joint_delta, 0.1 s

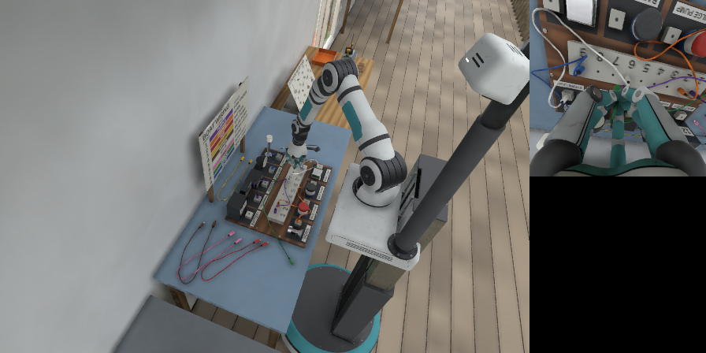R joints 43 56 104 0 21 -93, 423 -335 971, 0 0 -100, 64 77 0, 1, tips 0 -8 144, 8 -2 144, 5 7 145, -4 8 145, -8 -4 145. Torso joints 954. Base. Camera 178 816 2196, 22 -62 -76, -93 -38 4

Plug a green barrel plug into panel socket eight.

R521554418497518452537t500527477i463511463m477468461r522467461l537514461 B500500500
